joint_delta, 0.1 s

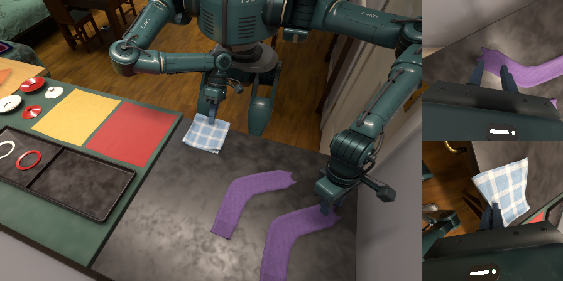R joints 80 7 -111 129 -138 99 37, 306 3 780, 53 0 -85, 85 0 53, 3. L joints 107 57 -124 86 89 -69 81, 521 417 824, 13 16 -98, 80 -60 0, 36. Torso joints 304. Base. Camera 833 240 1414, -55 -26 -79, -36 93 -5

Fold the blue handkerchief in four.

R504496498501503502506498 L495499499499498505502500 T499 B500500500
